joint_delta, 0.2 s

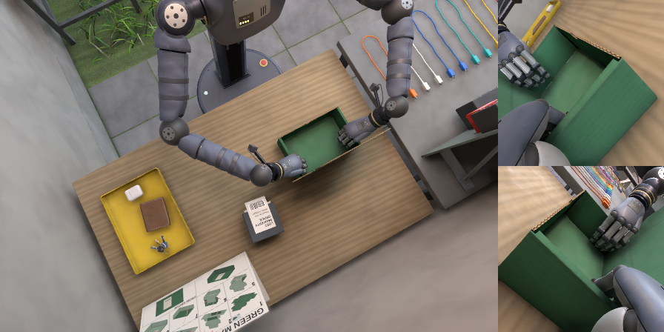R joints 56 33 -64 77 99 -58 -68, 580 -83 31, 14 16 -98, -2 99 16, 23, tips 15 28 124, 21 65 126, 4 66 125, -13 66 122, -28 69 109. L joints 68 40 -82 71 115 -61 -85, 581 166 23, 14 -7 -99, 17 98 -5, 24, tips 15 -27 124, 21 -66 125, 4 -66 125, -12 -67 122, -27 -69 109. Torso joints 676. Base. Camera 658 -304 1174, -14 7 -99, 48 88 0

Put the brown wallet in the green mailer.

R562510456579415474648507t500496500i500504499m500504500r500504500l500504500 L550560472631434562684506t500504500i500496500m500496500r500496500l500496500 B500500500
